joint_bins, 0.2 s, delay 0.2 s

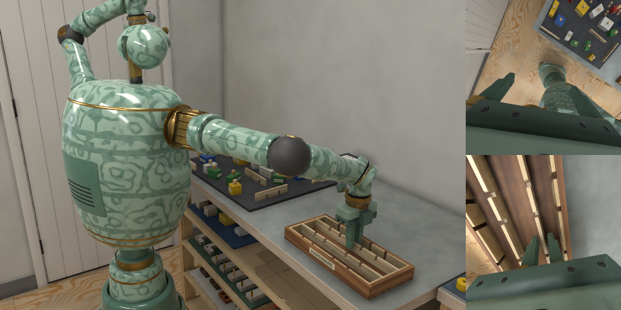R joints 80 99 -96 93 114 -80 -54, 301 -613 40, -1 0 -100, 94 -33 0, 18. L joints 168 51 -106 110 -93 141 -172, 286 240 485, 10 0 -100, 0 -100 0, 110. Torso joints 336. Base. Camera -697 -1019 680, 72 61 -34, 64 -76 -1

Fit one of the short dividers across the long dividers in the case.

129 132 136 133 132 117 133 41 128 128 128 128 128 128 128 255 128 128 128 128
